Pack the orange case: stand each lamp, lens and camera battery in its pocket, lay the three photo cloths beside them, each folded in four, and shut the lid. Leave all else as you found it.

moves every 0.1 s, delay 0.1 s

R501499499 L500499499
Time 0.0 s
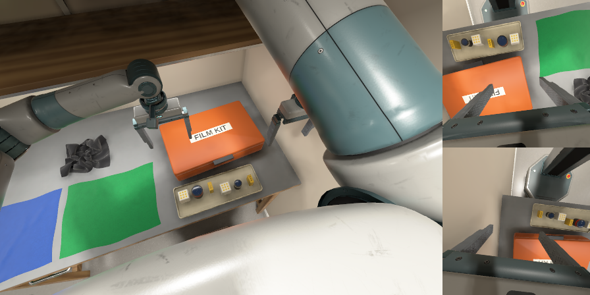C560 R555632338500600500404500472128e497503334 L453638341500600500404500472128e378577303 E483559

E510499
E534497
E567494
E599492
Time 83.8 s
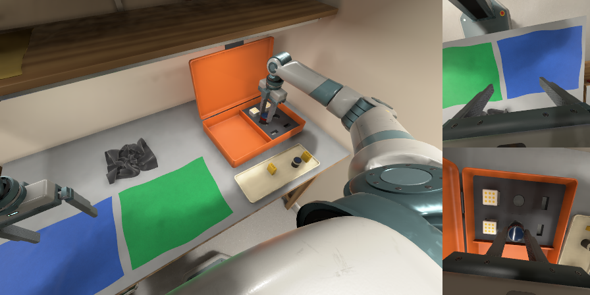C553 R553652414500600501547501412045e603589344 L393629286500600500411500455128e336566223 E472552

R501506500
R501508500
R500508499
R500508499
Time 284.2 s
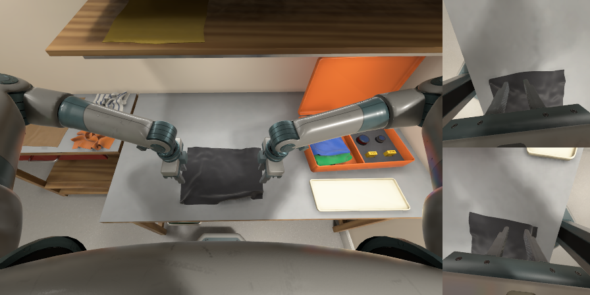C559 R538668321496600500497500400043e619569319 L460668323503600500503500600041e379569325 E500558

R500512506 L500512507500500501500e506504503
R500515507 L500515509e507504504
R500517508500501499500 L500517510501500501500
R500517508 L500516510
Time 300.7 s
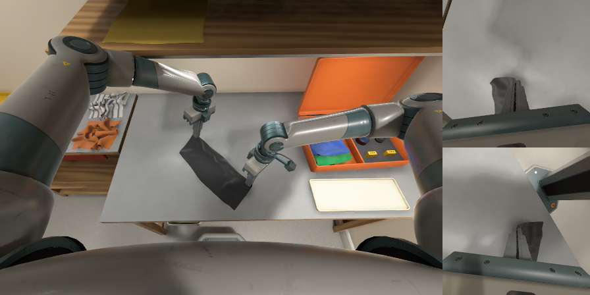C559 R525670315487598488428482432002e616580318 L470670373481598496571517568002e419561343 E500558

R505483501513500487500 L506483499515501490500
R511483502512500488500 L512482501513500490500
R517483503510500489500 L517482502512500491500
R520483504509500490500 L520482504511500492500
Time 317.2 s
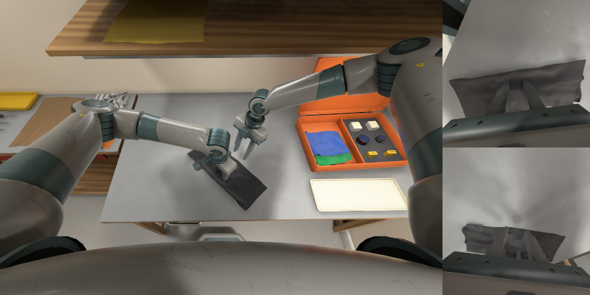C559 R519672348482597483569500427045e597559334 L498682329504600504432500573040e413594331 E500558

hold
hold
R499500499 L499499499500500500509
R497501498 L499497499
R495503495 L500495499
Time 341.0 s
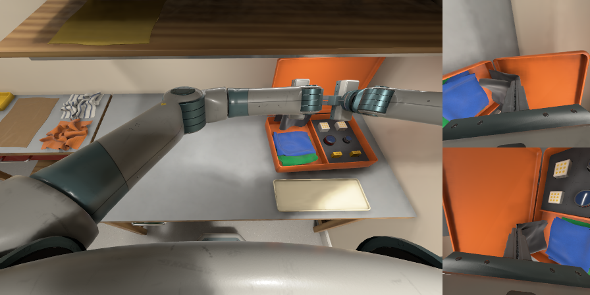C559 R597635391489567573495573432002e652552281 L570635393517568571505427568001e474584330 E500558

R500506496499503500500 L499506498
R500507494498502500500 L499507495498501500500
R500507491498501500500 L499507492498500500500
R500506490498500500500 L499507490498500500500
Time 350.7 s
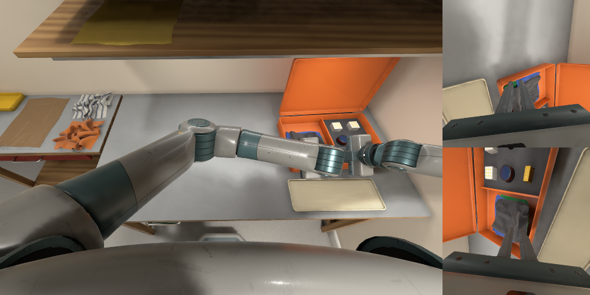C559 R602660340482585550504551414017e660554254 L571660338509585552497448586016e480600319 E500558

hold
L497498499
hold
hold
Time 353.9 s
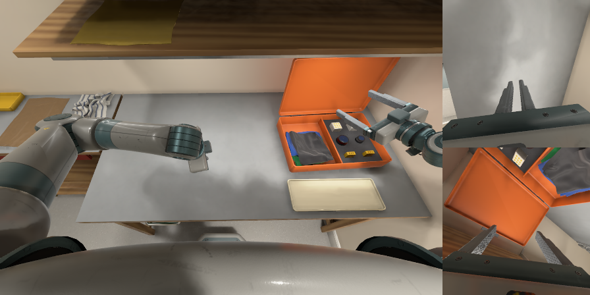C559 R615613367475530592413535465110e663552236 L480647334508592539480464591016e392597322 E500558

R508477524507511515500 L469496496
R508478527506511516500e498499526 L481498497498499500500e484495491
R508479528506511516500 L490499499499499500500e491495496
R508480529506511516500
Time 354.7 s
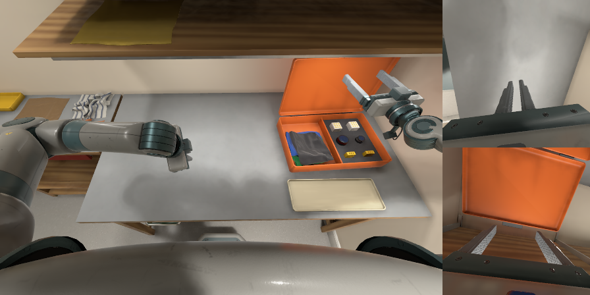C559 R621599385492510599400504492110e662551253 L468646333508593536477467592016e378593316 E500558

R499493530
R498494529
R499496526
R498496520
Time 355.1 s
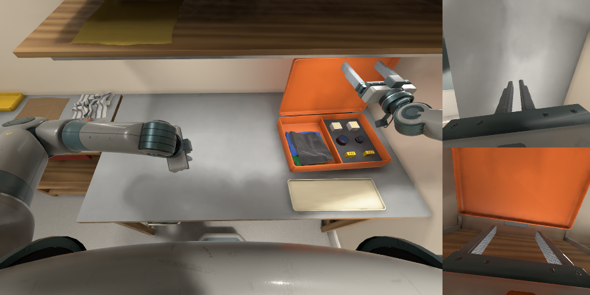C559 R621597396495507600400500495110e660551263 L468646333508593536477467592016e378593316 E500558

R498497513
R499498506
hold
hold
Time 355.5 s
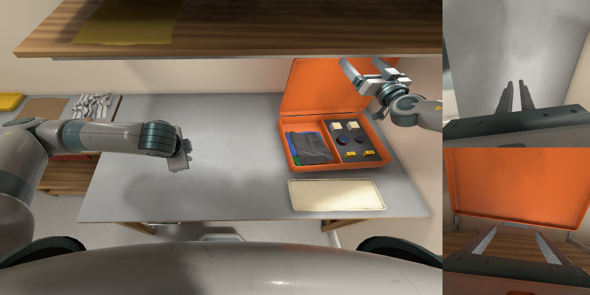C559 R621596402495507600400500495110e658551267 L468646333508593536477467592016e378593316 E500558

hold
R499499501
R499499503
R498499508
R498498511501500500500
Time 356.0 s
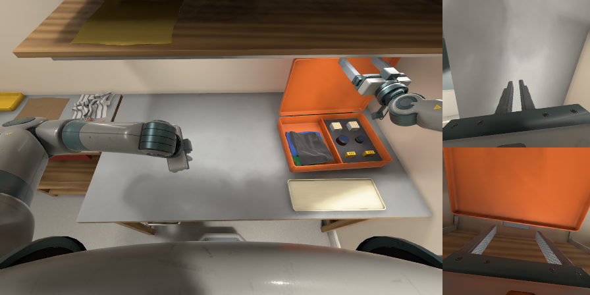C559 R621596403495507600400500495110e658551268 L468646333508593536477467592016e378593316 E500558

R497498515
R498499517
R497499518
R498499518
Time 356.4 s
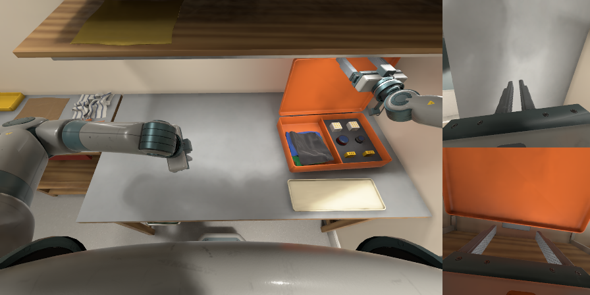C559 R621596407495507600400500495110e657551272 L468646333508593536477467592016e378593316 E500558

R497499516
R498499514
R498499511
R498499509
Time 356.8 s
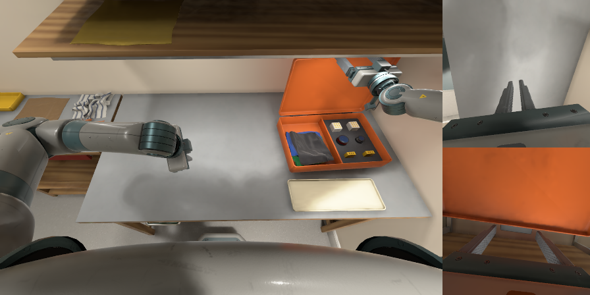C559 R621597414495507600400500495110e655552277 L468646333508593536477467592016e378593316 E500558

R498499506
R499499504
hold
hold
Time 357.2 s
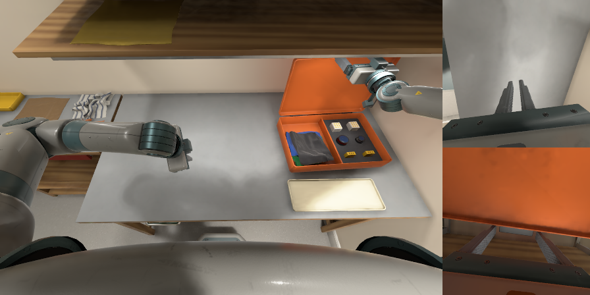C559 R621597417495507600400500495110e653552280 L468646333508593536477467592016e378593316 E500558

hold
hold
hold
R498498498
R498497498
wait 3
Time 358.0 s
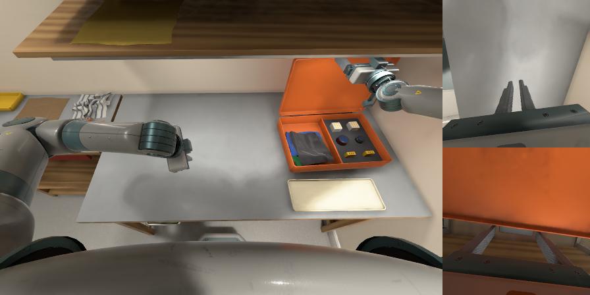C559 R621597417495507600400500495110e653552280 L468646333508593536477467592016e378593316 E500558

R499498499500500500496
hold
R499498499500500500496
hold
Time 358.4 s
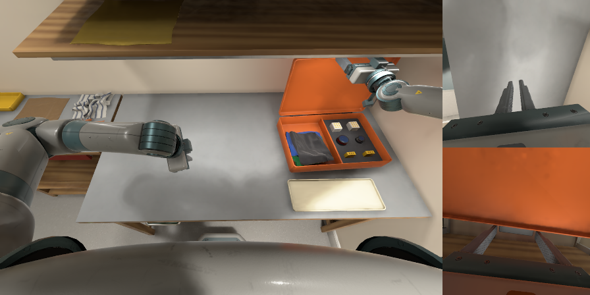C559 R621597417495507600400500495106e653552280 L468646333508593536477467592016e378593316 E500558

R498499499500500500496
hold
R498499499500500499496
hold
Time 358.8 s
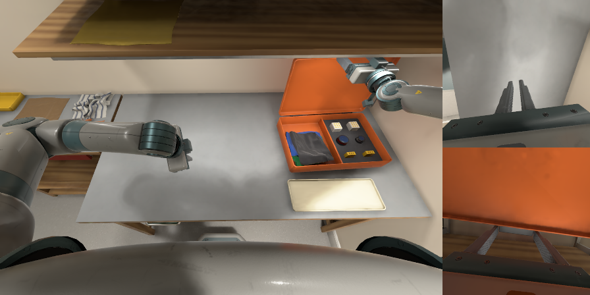C559 R620597417495507600400500495098e653552280 L468646333508593536477467592016e378593316 E500558

R499498499501500500496
hold
R498498498500500500496
hold
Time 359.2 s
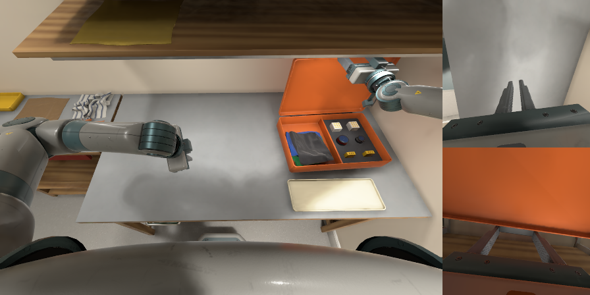C559 R621597417495506600400500495090e653553280 L468646333508593536477467592016e378593316 E500558

hold
hold
R498498497
R498498495
R498497492
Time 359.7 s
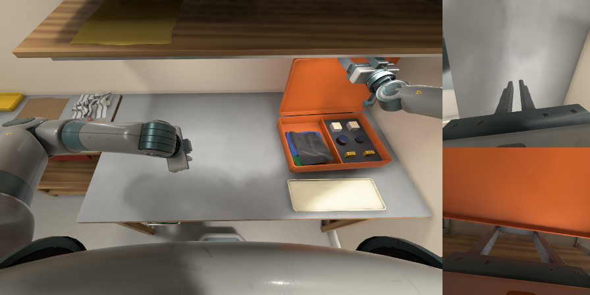C559 R621597417495507600400500495090e653552280 L468646333508593536477467592016e378593315 E500558

R499497489e502498496
R499497487e503496494
R499497485
R499497484
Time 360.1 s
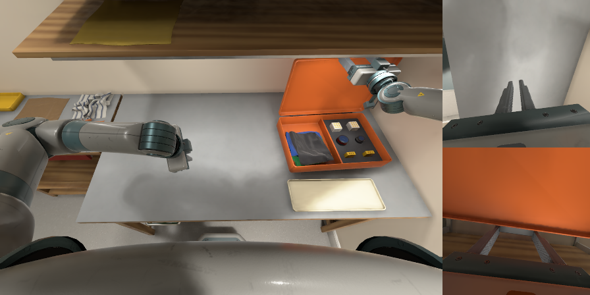C559 R621596414495506600400500495090e654552278 L468646333508593536477467592016e378593315 E500558

R499497483
R500497482
R500497480
R500498476
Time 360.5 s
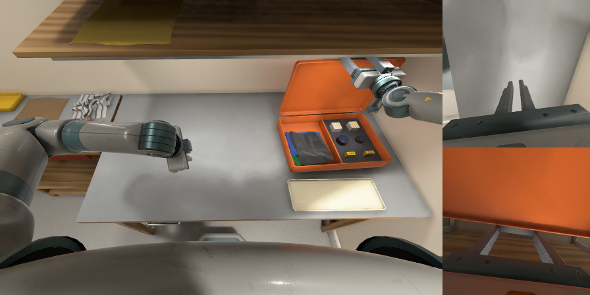C559 R621596409495506600400500495090e656551273 L468646333508593536477467592016e378593315 E500558

R500498471
R501499468
R501500465
R501502465
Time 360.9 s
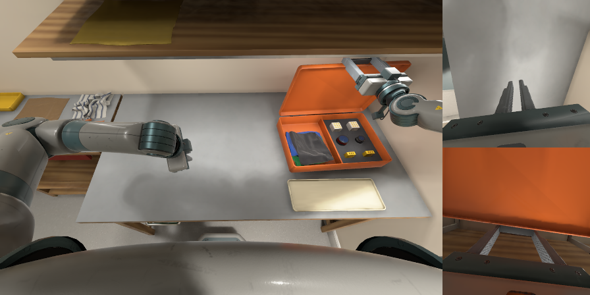C559 R621595400495506600400500495090e659552265 L468646333508593536477467592016e378593316 E500558

R501503465
R501504465498500500500
R501506465497500499500
R501507465496500499500
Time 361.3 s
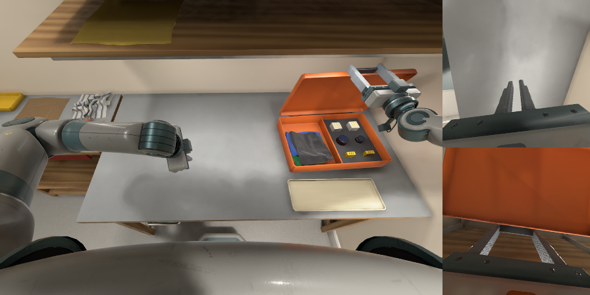C559 R622597389495507600400500495090e661552255 L468646333508593536477467592016e378593316 E500558

R501509465495500499500
R501510466494499499500
R501512466493499499500
R501513466493500499500
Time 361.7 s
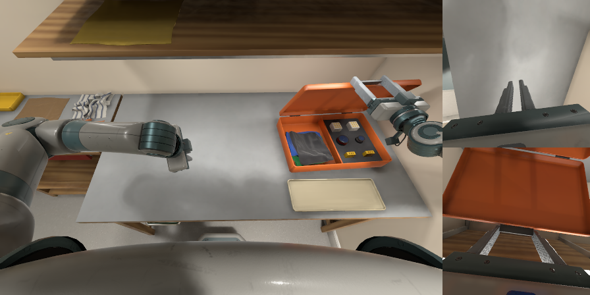C559 R623600377495512599400500495090e663552245 L468646333508593536477467592016e378593316 E500558

R501514466493500499500
R501515467493500499500
R501516468493499499500e499500474
R501518468493500499500e499501476
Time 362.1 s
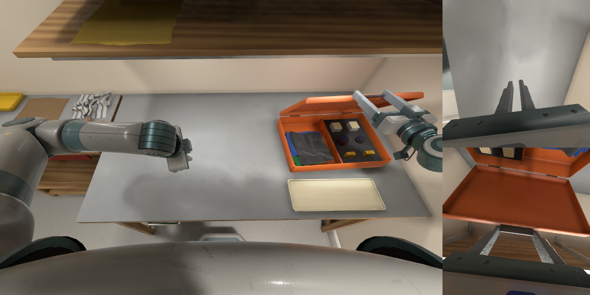C559 R623606366495521598400500495090e663551235 L468646333508593536477467592016e378593316 E500558

R501519469493500499500
R501520470493500499500
R501522470493500499500
R501523471493500499500
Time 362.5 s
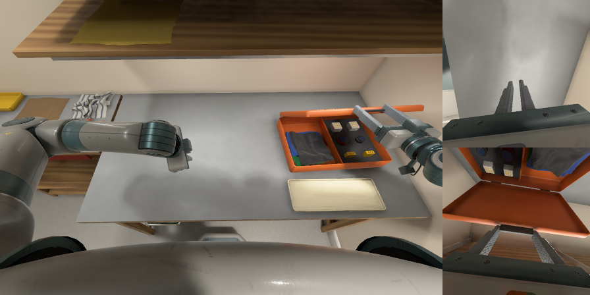C559 R624612357495528596400500495090e663551227 L468646333508593536477467592016e378593316 E500558

R501524472493500499500
R501525473493500499500
R501526474493500499500
R501527475493500499500
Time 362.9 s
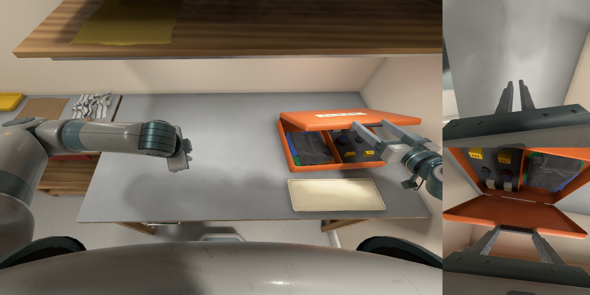C559 R624622348495536593400500495090e662550223 L468646333508593536477467592016e378593315 E500558

R501529475492500499500
R501530477492500499500
R501531478492500499500
R501531480492500499500e502498512
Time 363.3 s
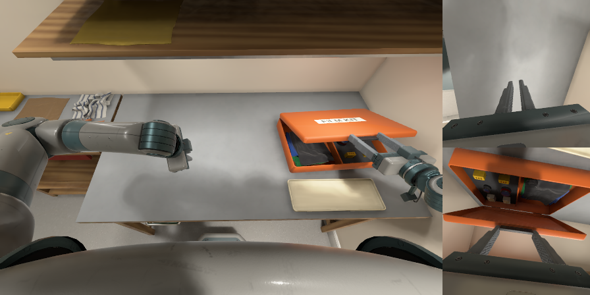C559 R624632341495543590400500495090e662550222 L468646333508593536477467592016e378593315 E500558

R500531481492500499500e501499515
R500529483493500499500e501500515
R500526486494500499500
R500521488495500499500
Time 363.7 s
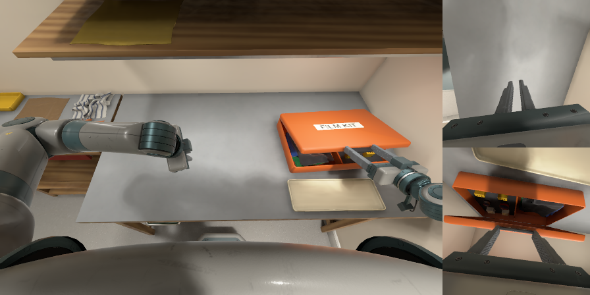C559 R625643335495550586400500495090e663550226 L468646333508593536477467592016e378593315 E500558

R500518490495500499500
R500516491495500499500
R500515492
R500514492496500499500
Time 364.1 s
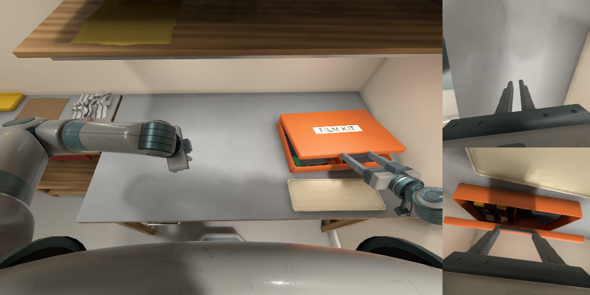C559 R625650333495555584400500495090e663551230 L468646333508593536477467592016e378593316 E500558

R500515492496500499500
R500515492496500499500
R500515493496500499500
R500514493496500499500
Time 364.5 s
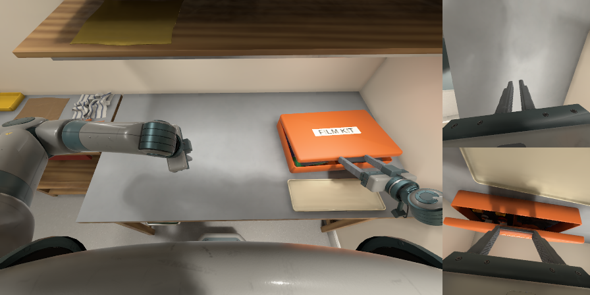C559 R625655332496557582400500495090e663552233 L468646333508593536477467592016e378593315 E500558

R500515493496500499500
R500515494495500499500
R500516494
R499514495496500500500
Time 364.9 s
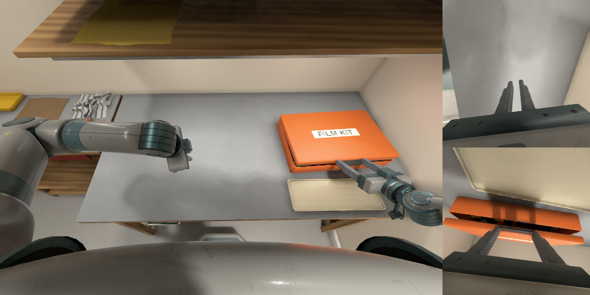C559 R625660331496560580400500495090e663554237 L468646333508593536477467592016e378593316 E500558

R499513495496500499500
R499511496
R499508496
hold
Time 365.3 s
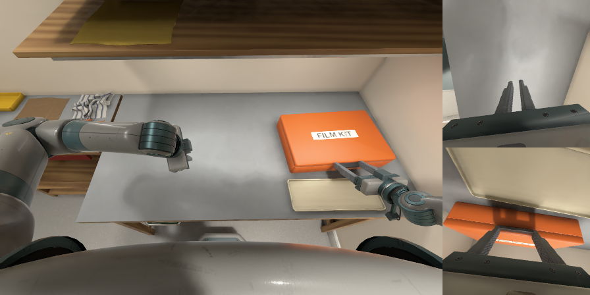C559 R625664331496562579400500495090e663555240 L468646333508593536477467592016e378593316 E500558

hold
hold
hold
R499506496497500499525
hold
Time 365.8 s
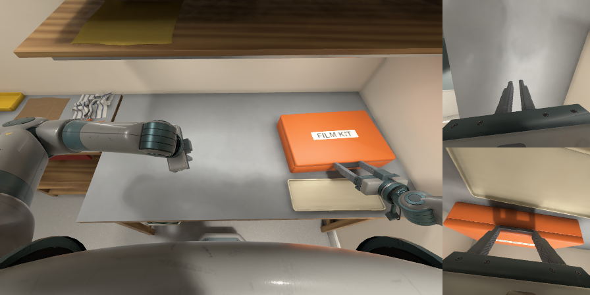C559 R625664331496562579400500495090e663555240 L468646333508593536477467592016e379593316 E500558

hold
R500500500
hold
hold
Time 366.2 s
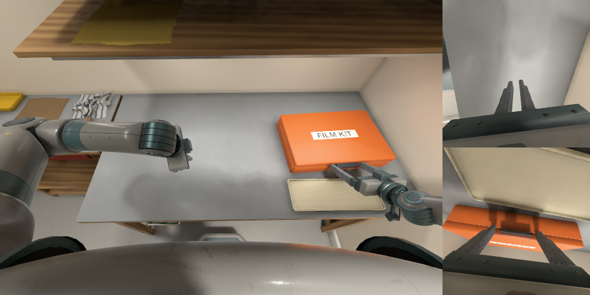C559 R625666330496564577400500494115e663555240 L468646333508593536477467592016e378593316 E500558

hold
hold
R500499500
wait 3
R499497498 L499499499500500500503
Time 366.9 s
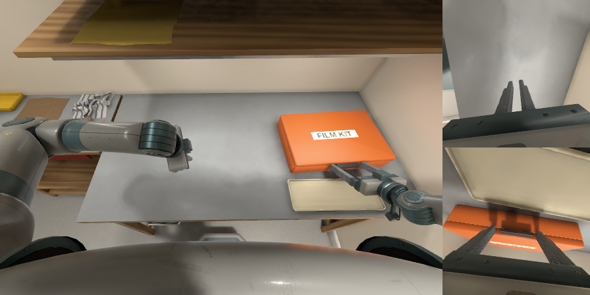C559 R625666330496564577400501495115e663555240 L468646333508593536477467592016e378593316 E500558

R499496495 L499499499500500500524
R500492492
R500490488 L499499499500500500522
R499486485499500500500
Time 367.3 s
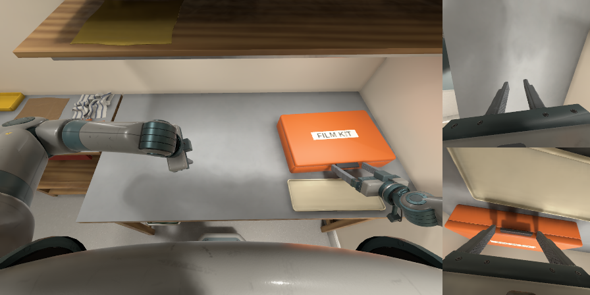C559 R625665329496564577400501495115e663555239 L468646333508593536477467592055e378593316 E500558

R497484484499500500504 L499499499500500500521
R495481484497501500500
R491479485495501500504 L499500499500500500522
R487477486493500500500
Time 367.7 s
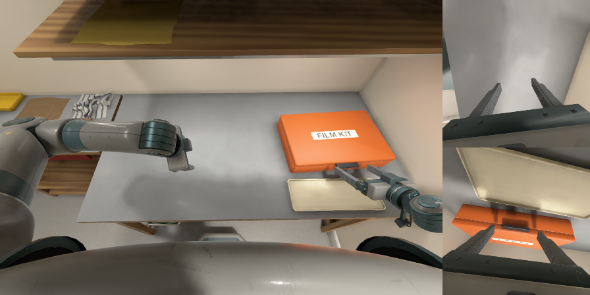C559 R625659324497566575400501495123e663551232 L468646333508593535477467592099e378593316 E500558

R484476487492500500505 L499500499500500500521
R483476488491500500500
R484478489492500499500
R487483491494499499500
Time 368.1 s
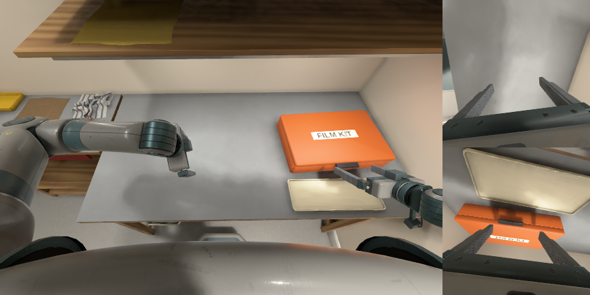C559 R620651320497573569400500496128e663547225 L468646334508593535477467592127e379593316 E500558

R490488493496499500500
R494493496
R497496498499500500500
hold
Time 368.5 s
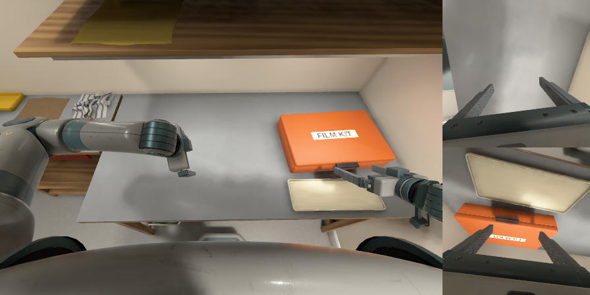C559 R617648318497576565400500495128e662544223 L468646333508593535477467592127e379593316 E500558

R499499499
hold
hold
hold
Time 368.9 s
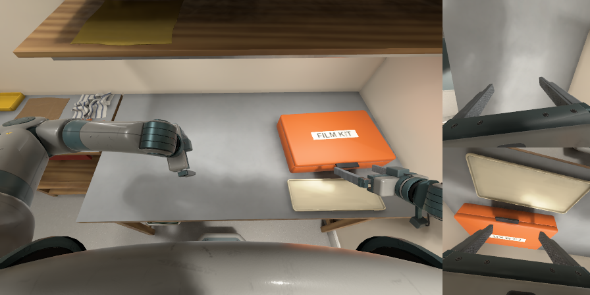C559 R617648318497576565400500495128e662544223 L468646333508593535477467592127e379593316 E500558

hold
hold
hold
hold
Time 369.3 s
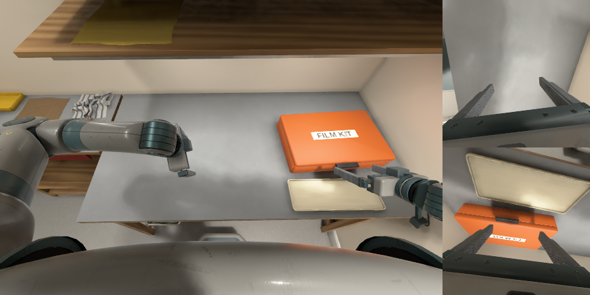C559 R617648318497576565400500495128e662544223 L468646333508593535477467592127e379593316 E500558

done
